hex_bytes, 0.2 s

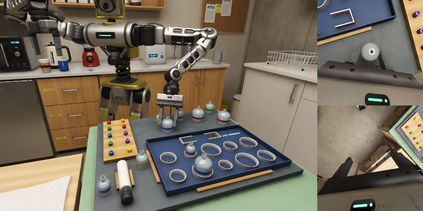R -459 78 757, 0 100 0, 94 0 -33, 110. L 39 353 654, -11 86 -49, -97 0 23, 50. Base. Camera 1207, 0 38 92, 100 0 0

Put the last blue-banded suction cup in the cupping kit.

8008008008008008000008697CB7528008008009D2800800800
